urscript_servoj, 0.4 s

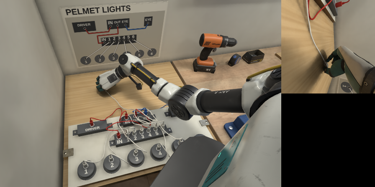R joints 33 11 62 55 -64 -114, 639 -224 13, 65 -1 -76, 7 100 4, 9, tips 14 30 124, 15 64 125, 7 43 74, -10 40 66, -21 39 60. Torso joints 455. Base. Camera 112 157 677, 40 -54 -74, -78 -63 4
servoj([0.5830, 0.2004, 1.0768, 0.9619, -1.1167, -1.9842])
rq_move(231)
set_thumb([0.014, 0.030, 0.124])
set_index([0.015, 0.064, 0.125])
set_middle([0.007, 0.043, 0.074])
set_ring([-0.010, 0.040, 0.066])
set_little([-0.021, 0.039, 0.060])
set_torso([0.455])
set_base([0.000, 0.000, 0.0000])

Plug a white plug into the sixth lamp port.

servoj([0.5916, 0.1995, 1.0593, 0.9646, -1.1132, -1.9923])
rq_move(255)
set_thumb([0.015, 0.036, 0.124])
set_index([0.016, 0.055, 0.126])
set_middle([0.006, 0.043, 0.074])
set_ring([-0.010, 0.041, 0.066])
set_base([0.000, 0.000, 0.0001])
